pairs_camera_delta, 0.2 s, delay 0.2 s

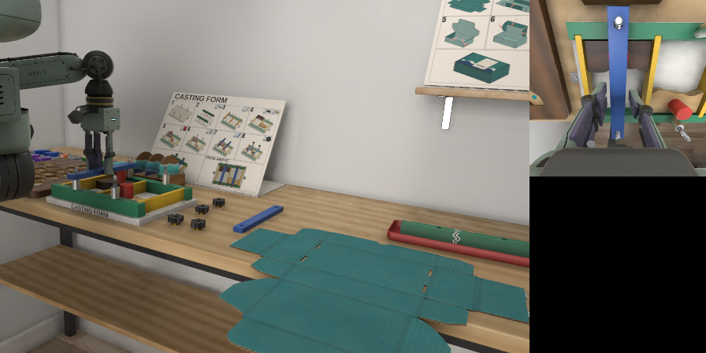R -410 -26 1093, -5 98 21, 88 14 -44, 36. Base. Camera 1173, 6 -97 -22

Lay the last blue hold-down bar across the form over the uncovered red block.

position x=+1 y=-10 z=-2 rotation rx=+0.0 ry=+0.0 rz=-0.1 grip=+3 | base forward=+0 left=+0 turn_left=+0.0
